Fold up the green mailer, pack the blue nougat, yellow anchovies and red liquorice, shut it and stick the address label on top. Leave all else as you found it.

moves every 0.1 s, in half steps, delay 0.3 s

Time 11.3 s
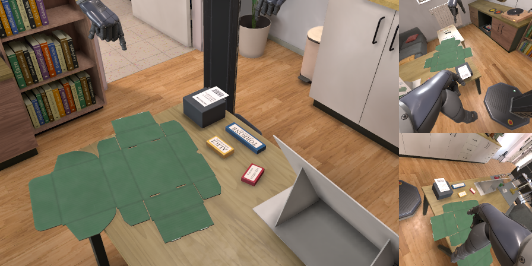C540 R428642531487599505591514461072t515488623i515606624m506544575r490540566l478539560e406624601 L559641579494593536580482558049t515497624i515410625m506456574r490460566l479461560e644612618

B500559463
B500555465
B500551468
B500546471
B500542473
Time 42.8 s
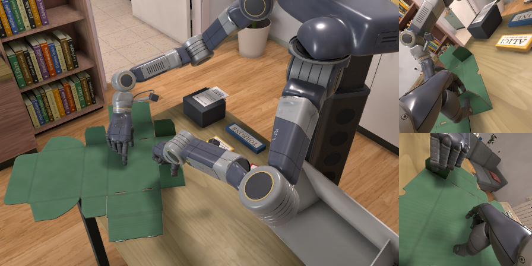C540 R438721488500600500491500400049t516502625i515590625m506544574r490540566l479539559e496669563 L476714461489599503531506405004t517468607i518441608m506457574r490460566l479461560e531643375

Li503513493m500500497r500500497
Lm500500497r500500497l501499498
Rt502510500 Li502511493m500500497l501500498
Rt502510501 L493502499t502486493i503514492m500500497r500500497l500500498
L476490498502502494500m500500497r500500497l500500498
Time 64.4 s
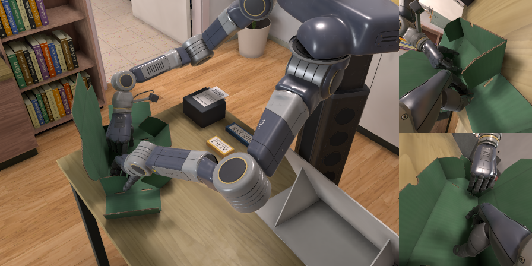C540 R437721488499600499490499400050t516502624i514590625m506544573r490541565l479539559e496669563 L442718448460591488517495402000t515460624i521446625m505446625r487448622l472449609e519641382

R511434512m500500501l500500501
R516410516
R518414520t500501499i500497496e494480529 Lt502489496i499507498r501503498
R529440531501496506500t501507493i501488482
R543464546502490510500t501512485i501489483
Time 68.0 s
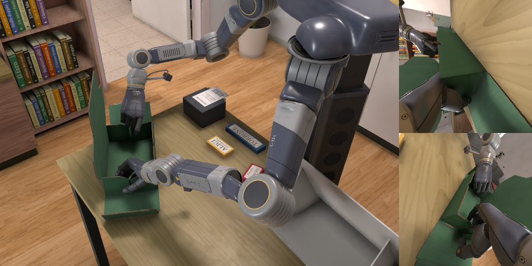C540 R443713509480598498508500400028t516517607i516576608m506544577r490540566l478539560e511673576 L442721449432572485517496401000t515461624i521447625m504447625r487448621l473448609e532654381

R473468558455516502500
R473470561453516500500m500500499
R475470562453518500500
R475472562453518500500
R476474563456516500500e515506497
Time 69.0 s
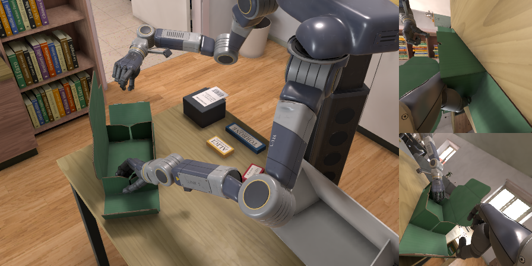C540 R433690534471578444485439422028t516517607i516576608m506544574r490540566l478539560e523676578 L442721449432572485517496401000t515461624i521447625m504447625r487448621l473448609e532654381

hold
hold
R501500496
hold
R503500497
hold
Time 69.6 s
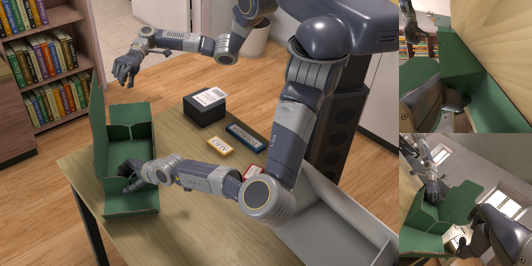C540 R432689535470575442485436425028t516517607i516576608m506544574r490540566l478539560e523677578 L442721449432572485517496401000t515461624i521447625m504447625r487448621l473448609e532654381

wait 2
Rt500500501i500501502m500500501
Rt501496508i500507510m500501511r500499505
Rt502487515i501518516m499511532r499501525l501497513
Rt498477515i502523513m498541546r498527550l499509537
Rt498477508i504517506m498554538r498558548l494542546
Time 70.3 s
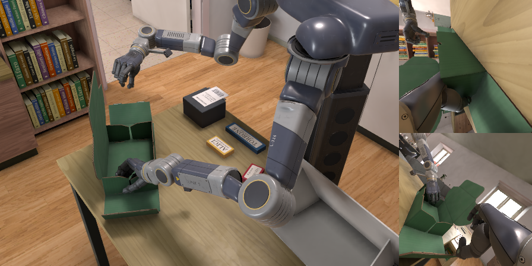C540 R433689535470576442485436425029t516517607i516577609m506544575r490540566l478539560e523677578 L442721449432572485517496401000t515461624i521447625m504447625r487448621l473448609e532654381

Rt499485502i502507501m499544517r499558528l492562529
Rt500494500i503504500m500523502r499541505l495551506
Rt500497499m500513499r500515498l499525494
Rr500508498l500510495
hold
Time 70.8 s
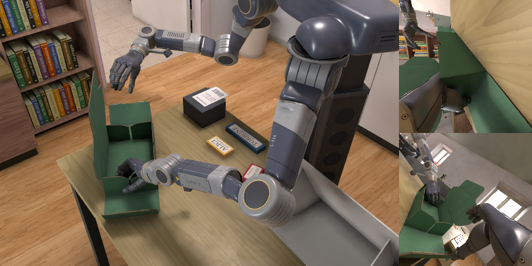C540 R433689535470576442485436425096t516489623i519603625m504597626r488595623l472587609e523677578 L442721449432572485517496401000t515461624i521447625m504447625r487448621l473448609e532654381

Rm500501500l499506497
Rr500501500
hold
hold
hold
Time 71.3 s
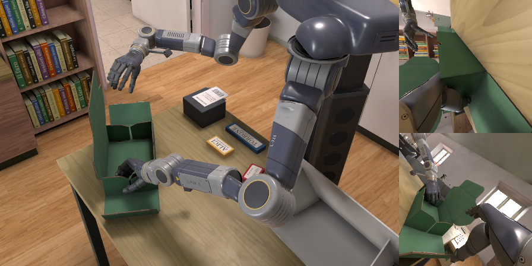C540 R433689535470576442485436425096t516487623i521604625m504607625r488607621l472603603e523677578 L442721449432572485517496401000t515461624i521447625m504447625r487448621l473448609e532654381

R502538488498500499500t499503501i500499500m500497500r500497500l500498501 L502526494t502486495
R505576478 L502528494t502484494i500507497m500503498
R505586468497500500500
R505574463i500503499e506514477
R506566458497500500500e507512479
R506554461e505510478
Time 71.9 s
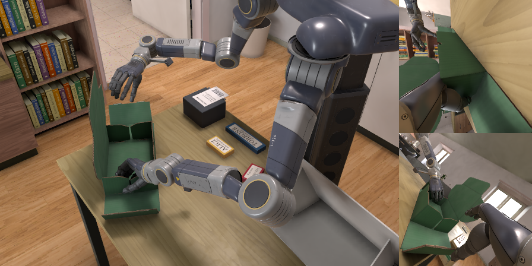C540 R433699532470575441484435426096t515490623i521599626m504604625r488604621l472602603e524679575 L442721449432572485517496402000t515460624i521447625m504447624r487448621l473449609e532654381

R505510465497500500500e507508485
R504464473496500502500t501500500e511504493
R504444473497498500500
R505442468498496499500t502504501
R505448460498494499500
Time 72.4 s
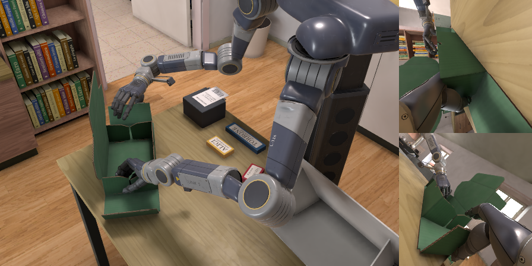C540 R435710522470573439485433428096t514488623i521600626m504604625r488604621l472602603e525682569 L442721449432572485517496402000t515460624i521447624m504447624r487448621l473449609e532655381

R507452454500494497500t503507502
R506460448500492497500t503507502
R508468447498492499500t503507502
R504482464498496499500t503507502
hold
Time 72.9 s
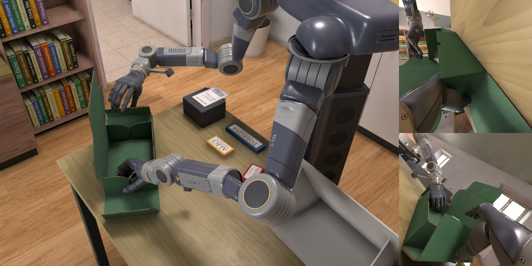C540 R436696513473573437487433427096t514488623i521600626m504604625r488604621l472602603e525682569 L442721449432572485517496402000t515460624i521448624m504447624r487448621l473449609e532655381

R499502494t503506501
Rt502504500
hold
hold
hold
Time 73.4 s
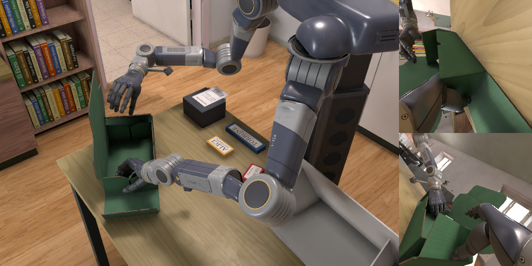C540 R437692508475573436489433427095t516492624i521600626m504604625r488604621l472602603e524681569 L442721449432572485517496402000t515460624i521448624m504447624r487448621l473449609e532655381

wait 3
Rt500502501
R499506502
R495520535496506502500e511502506
R490542572496510505500
R488568578497510503500
R490580559499508502500
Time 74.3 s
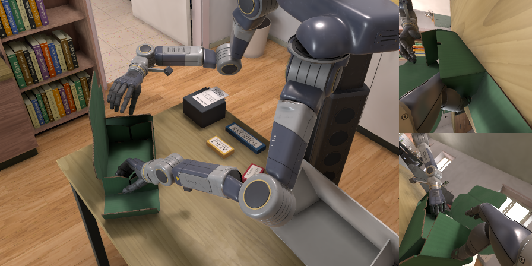C540 R437692508476573436489433427094t516493624i521601626m504604625r488604621l472602603e524681569 L442721449432572485517496402000t515460624i521447624m504447624r487448621l473449609e532655381

R497564516500502500500
R503532474498496499500t500497500
R505496465491490498500t499496500
R505466475484482497500
R505452475483478496500t500499500
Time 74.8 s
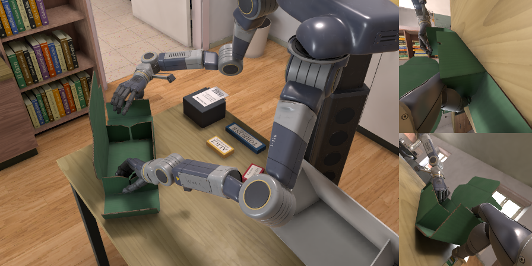C540 R435707522470571436486431429092t516495624i521601626m504604625r488604621l472602603e526682569 L442721449432572485517496402000t515460624i521448624m504447624r487448621l473449609e533655381

R504450467484476494500e459480513
R506458458487474494500e454478509
R507468454487476494500e454482499
R506482455490490500500
R505494460495508506500t500503501
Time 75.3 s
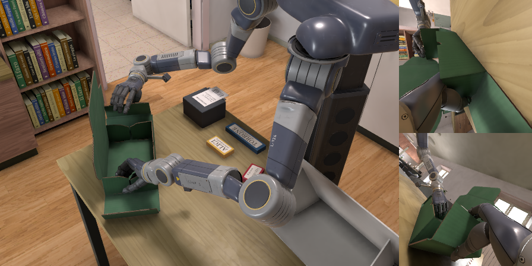C540 R437699513484563424494423437096t515489623i521601626m504604625r488604621l472602603e518679570 L442721449432572485517496402000t515460624i521447624m504447624r487448621l473449609e533655381

R503500474498512506500t500505501
Rt499507502
R499502494
Rt500509503
Ri500500499m500496500r500496500 L502526494
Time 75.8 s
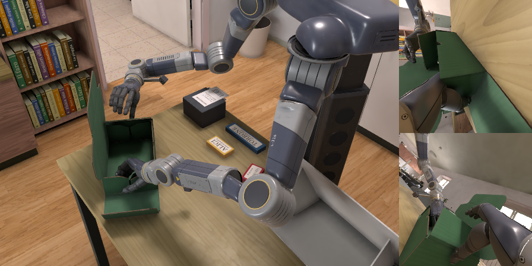C540 R439694503488558419499418442096t515486622i521601626m504604625r488604621l472602603e516679568 L442721449432572485517496402000t515460624i521447624m504447624r487448621l473449609e532655381

R499504494500500500500t500503501i500491500m500488500r500488500l501494503 L502520494
Rt500502501m500488500r500487500 L502512494
R499504494503500500500i500493499m500488500r500487500 L502510494
R500504497i500493499m500488500r500487500l500494503
Ri500491499m500488500r500488500l500489503
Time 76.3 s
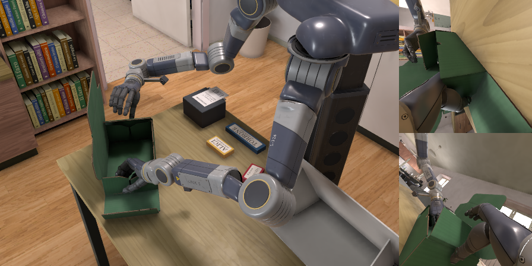C540 R438695503487558419498419442095t515485622i521595627m504596625r488596621l472599605e516680568 L442721449432572485517495402000t515460624i521447624m504447624r487448621l473449609e532655381

R503502500502502501500i500490500m500488500r500488500l500482503
R501502498503502500500i500488500m500488500r500488500l500489501
R501504498503500500500i500488500m500488500r500488500l500489500
Ri500488500m500488500r500488500l500490500
R501502498503500500500i500488500m500493500r500495500l500489500
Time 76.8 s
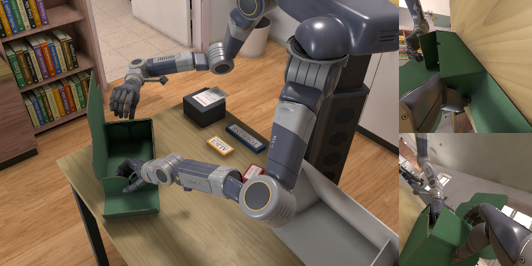C540 R438695503487560421498420440077t515487623i521581625m504577625r488576621l473582610e517680568 L442721449432572485517495402000t515460624i521447625m504447624r487448621l473449609e533655381

R500502497508498499500i500492500m500495500r500495500l500490500
R499504494516494500500i500494500m500497500l500495500
R500506490524492499500t500510503i500498499m500499499r500496500l500494500
R502508488528492497500t500513503i500498499m500499499
R503508487531490497500t500513503i500498499m500499500r500497500l500496500
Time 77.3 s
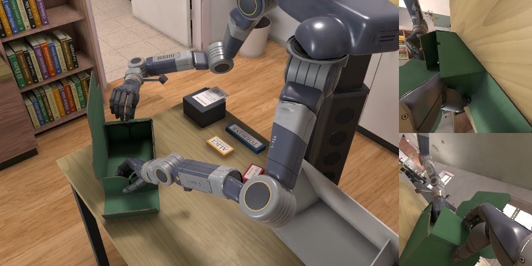C540 R438696503488564424498423436061t515487623i521564626m504563625r488563622l472566610e516679568 L442721449432572485517495402000t515460624i521447625m504447624r487448621l473449609e533655381

R503508487531490497500m500499500
R503508487533492498500e469474519 L504510495499500502500
R503510487534492500500
R503510490536492501500
R503512490534494500500
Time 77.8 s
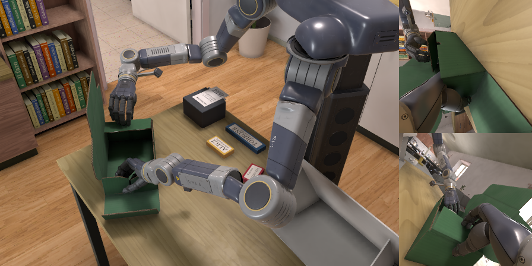C540 R438699501496583444503444417049t515497626i521562625m504562625r488559622l472561610e510675572 L442721449432572485517495402000t515460624i521447625m504447624r487448621l473449609e533655381

R505518491530496501500
R507524495527496504500
R507530501521496507500
R505534507514498511500
R504536514507500516500e522512508
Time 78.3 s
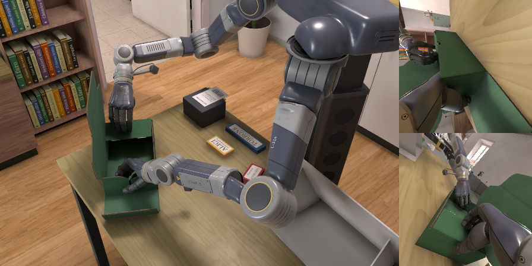C540 R439704500498596472508472404046t515500626i521561624m504561624r488559622l472561610e502668575 L442721448432572484517495402000t515460624i522447625m504447624r487448621l473449609e534656381

R503532518502500523500e535518511
R502528523500500526500
R502516517499500517500
hold
Rt500502500i500498500m500499500r500499499
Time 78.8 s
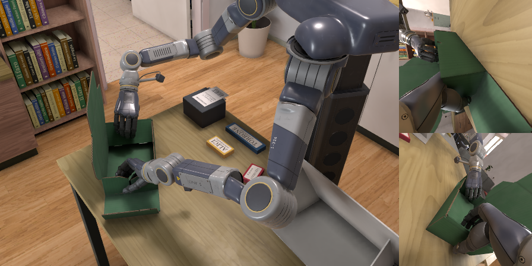C540 R439712503484597481512482402045t515501626i521561625m504561625r488559622l472561610e506670576 L442721448432572484517495402000t515460624i522447625m504447624r487447621l473449609e534656381

R500500500t500503500r500498499 L500500500500500500500
Rt500504500i500497499m500498499
Rt500505500i500496499m500498499r500499500l500499500
Rt500505500i500495498m500497499
Rt500505500r500499500
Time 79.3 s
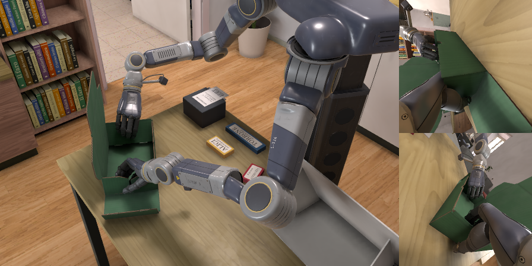C540 R439714504479596480513483402042t515504626i521562625m504561625r488559621l472561610e510672577 L442721448433572484518495402000t515460624i522447625m504447624r487447621l473448609e534656381

Rt500505500i500494499m500497500l500499500
R502500501499500502500t500505500i500494499r500499500
R502502510498500506500t500505499i500494498m500497499r500499500l500498500 L505506497
R502506517498502512500t499507499i500503501m500502501r500506500l500501500 L507512495500502503500
R502506517t500516498i500505501m500505501r500503500l501506500 L507512495
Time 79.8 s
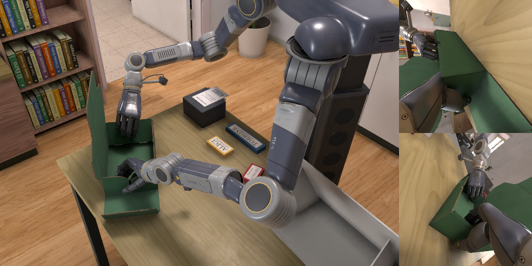C540 R439714504479596480513483402033t515512626i521559624m504559624r488558621l472560610e510672577 L442721448432572484517495402000t515460624i522447625m504447625r487447621l473448609e534656381

Ri500504501m500505501r500504500
Rt500510499r500502500l500505500
Ri500498499m501500499r500502500
R499504502500500503500t500504499i500496499m500498499r500500499l500496500
R496506502499502514500t501509498i500492498m500495498r500498499 L501506496
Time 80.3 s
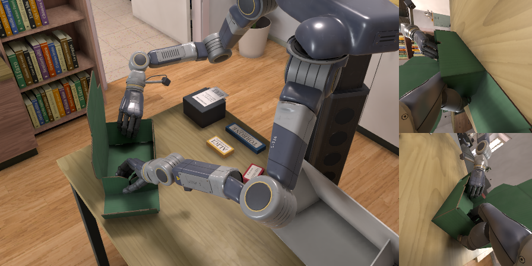C540 R439714507473594479514482403024t515527625i521567626m504566626r487563622l473564610e514674577 L442721448432572484517495402000t515460624i522447625m504446625r487447621l473448609e533655381

R492510504496506527500t501515496i499488497m500493498 L498502496
R489512504493508533500t501517495i499487497m500493498 L498500496
R488514505493508533500m500493498r500498499 Li499509497m500504498r501502499
R486516507495508535500r500497499l500497499
R486518507495508535500t503512496l501496499
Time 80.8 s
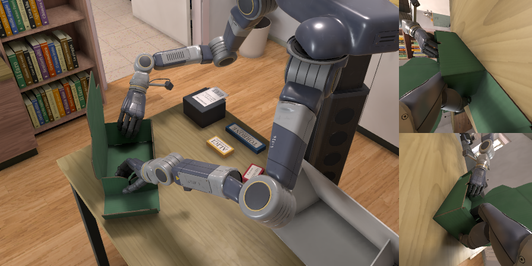C540 R438715507461589477514481403019t515531624i521565626m504565626r487564621l472561610e519677576 L442721448432572484517495402000t515460624i522447625m504446625r487447621l473448609e533655381

R488520505497508526500i500491497e536516475
R491522505501506514500e519508487
R492524506502504507500
R492528506502502507500t502512497m500497499r500499500l501496499
R492536506501502508500
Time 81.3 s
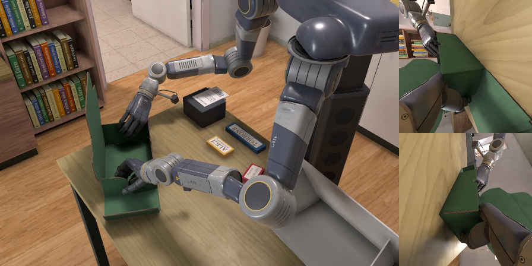C540 R435717507437574477514481403013t514535623i521562625m504563625r487564621l471563610e533684568 L442720448433572484518495402000t516460624i522447625m504447624r488447621l473448609e533655381

R493540505502502510500
R493542505l501496499
R492538504
hold
Rl501497499 Lt500485494i498509496r500501500
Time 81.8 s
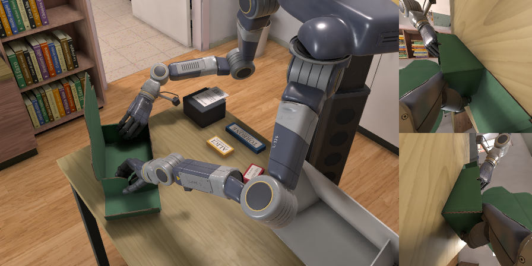C540 R435718507435574481511485402006t513537622i521556623m504560624r487563621l472564610e534684566 L442720447432572484518495402000t516460624i522447625m504447624r488448621l473448609e533655381

Rt504511497i500497500m500498500
Le488482493
Rl500498499 Le476466488
Rt504511496 Le472460490
Le475462492
Rl500499500 Le478468495
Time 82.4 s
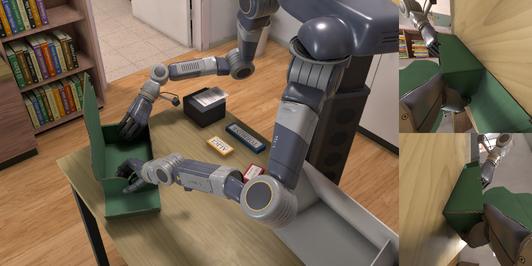C540 R435719507435574482511486402006t513537623i521556624m504560624r487563621l472564610e534685566 L442720448432572484518495402000t515460624i520447625m504447624r488448621l473448609e532654381

Le480474496
L496504499e484478497
Le488482498
Le490486500
Le490486500
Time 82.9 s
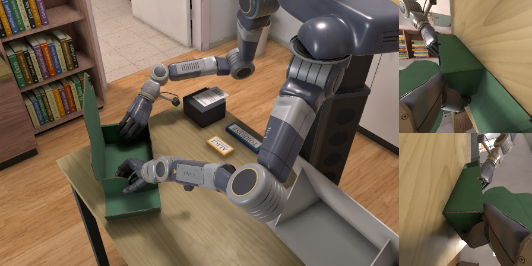C540 R435719507435574482511486402006t513537622i521556624m504560624r487563621l472565609e534684566 L442720448432572484517495402000t515460624i520447625m504447624r488448621l473449609e525645379

Le492488501
Le492490501
Le494492501
Le494492501
hold
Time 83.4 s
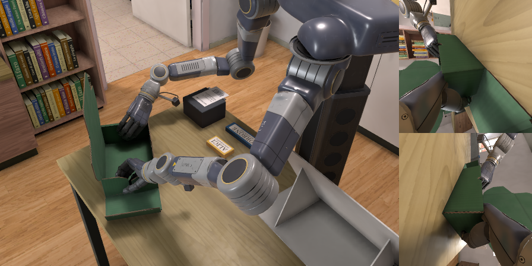C540 R435719507435574482511486402006t513537622i521556624m504560624r487563621l472565609e534684566 L443720448432572484517495402000t515460624i520447625m504447624r488448621l473449609e520639380

hold
hold
R494532498510492510500t505518493i499493497m501496498r501498500l500498500 L497504500500498503500t500492497i500505498m500502499
R495530493522488511500t505521492i499491497m501495498 L499502502500496503500t500499500i500501500m500501500r500500501
R495528488527486512500t505522491i499490496m500494498l500498499 L499500507500496503500t500501500i500498500m500498500r500498500l500498500
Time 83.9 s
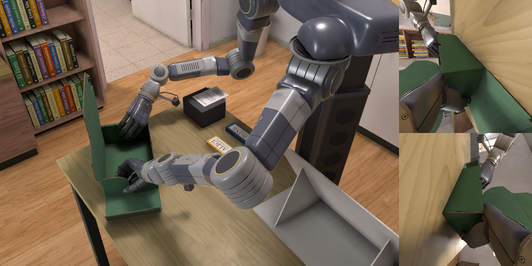C540 R435719507435574482511486402006t513537622i521556624m504560624r487563621l472565609e534685566 L443720448432572484517495402000t515460624i520447625m504447624r488448621l473449609e517635380

R496524486527488512500r500498499l500498499 L499498517500496503500t500502500i500497500m500497500r500497500l500497500
R496524486518492510500 L496494530t500503500i500496500m500496500r500495499l500495500
L496486533t500499500i500501500m501500500r500500499l499500500
R498520493 L513456519t500505499i500495500m500495500r500493500l499491500
L534424502r500495501l500493500
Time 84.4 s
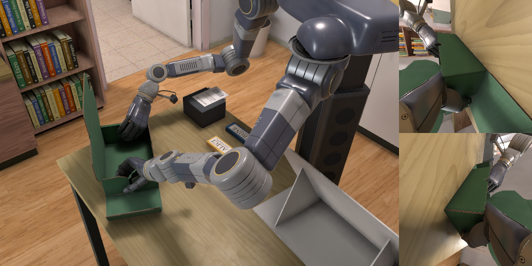C540 R434719507434575492518505402004t513538622i520557624m504558624r488561621l472562609e529683570 L443720449432571482521495402003t515463624i520445625m504445624r488446621l473447609e517637381

L545408490t500513500i500487500m499487501r500491500l500486500
L542412483505500497500t500519501i501482501m500484501r500483500l500484501
L523440462526496490500t500524501i501476501m500480501r500477501l499475500
L504468441548494485500t500526500i501474500m500479501r500473501l499474498
L497482428558492483500t501523500i500477500m500475501r500479501l500477494
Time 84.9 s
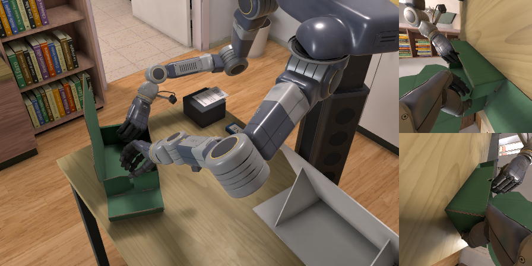C540 R434719506432573493519508402004t513538623i520556624m504557624r488560620l472561608e528682569 L448705453432571482521495402017t515470624i520438625m504438625r488438621l473436609e516624378

L497484422558492483500m500479500r500484499l500486494
L495486421558494483500t500509499i500494500m500486499r500488499
R501520498 L495490421558494483500i500496499l500497499
L494490420558494483500l501500501
L495492424555494483500
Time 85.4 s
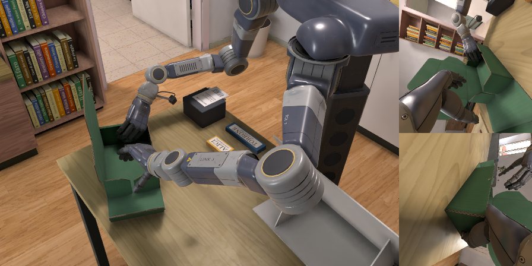C540 R434719506432573493519508402004t513538623i520557624m504557624r488560620l472561608e528682569 L452695438442581510528531409089t515506625i521401626m504402627r488404622l472401605e539623366

L497496453533496488500l500499500
L500500487511500496500l499498499
hold
hold
hold
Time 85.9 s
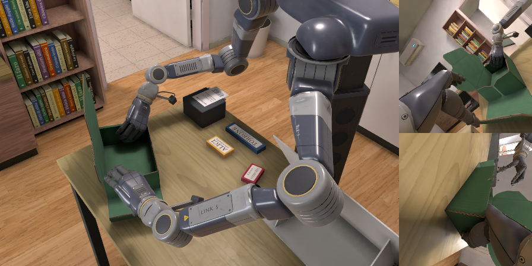C540 R433719506432573493519508402004t513538623i520557624m504557624r488560620l472561608e528682569 L451692419452575545540564434096t515509624i521397625m504397626r488396622l473400605e546630366

hold
L499500504
hold
hold
L500500503
hold
